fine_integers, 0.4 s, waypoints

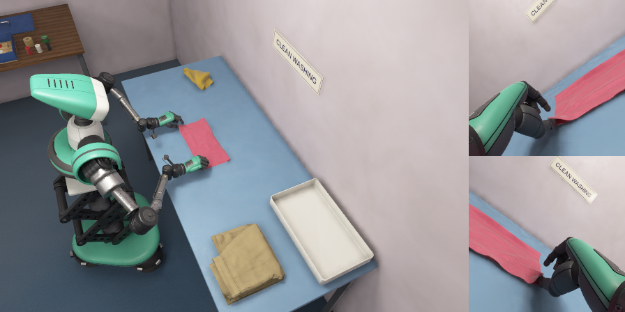R 548 -174 829, 67 4 -74, 74 3 67, 11, tips 15 28 124, 15 65 125, 6 44 73, -10 40 66, -22 40 56. L 528 160 831, 67 3 -74, -74 -3 -67, 5, tips 15 -33 124, 15 -62 125, 6 -44 74, -10 -41 62, -22 -39 56. Base. Camera 171 -1276 2320, 28 57 -77, 91 -42 2
54819,-17379,82890,17600,18411,7121,1146,1500,2819,12438,1486,6520,12545,619,4409,7300,-983,4011,6551,-2220,4026,5632,52844,15955,83102,-18212,17493,-6765,542,1471,-3257,12408,1542,-6196,12500,644,-4403,7404,-1003,-4127,6211,-2207,-3946,5649,0,0,0

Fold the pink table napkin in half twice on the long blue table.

53705,-17586,82979,17599,18412,7121,1353,1469,2641,12433,1432,6683,12532,613,4393,7389,-987,4016,6576,-2138,4008,5801,51833,16055,83095,-18196,17505,-6764,1313,1473,-2668,12460,1482,-6671,12515,642,-4390,7415,-1001,-4116,6525,-2149,-3926,5955,14,-1,0
